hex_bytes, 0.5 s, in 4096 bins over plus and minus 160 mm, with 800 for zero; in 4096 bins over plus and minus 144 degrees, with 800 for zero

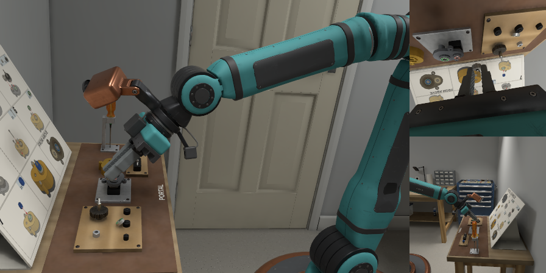R -142 359 688, -65 72 -23, 33 -1 -94, 15. Camera 433, 4 36 93, 99 -11 0

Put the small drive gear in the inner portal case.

878731820800800800FEE
